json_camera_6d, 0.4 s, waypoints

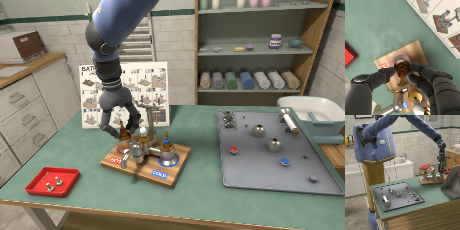R -184 57 746, 5 83 55, 78 -38 50, 33, tips 0 -29 176, 15 27 178, -15 27 178. Base. Camera 552, -6 -84 -54
{"arm": {"position": [-0.184, 0.057, 0.746], "rotation": [-0.621, -0.401, 0.673, 0.782, -0.377, 0.497], "gripper": 0.033, "thumb": [0.000, -0.029, 0.176], "index": [0.015, 0.027, 0.178], "middle": [-0.015, 0.027, 0.178]}, "base": [0.000, 0.000, 0.000]}

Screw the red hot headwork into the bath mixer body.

{"arm": {"position": [-0.184, 0.057, 0.746], "rotation": [-0.808, -0.284, 0.516, 0.586, -0.473, 0.657], "gripper": 0.033, "thumb": [0.000, -0.029, 0.176], "index": [0.015, 0.028, 0.178], "middle": [-0.015, 0.027, 0.178]}, "base": [0.000, 0.000, 0.000]}
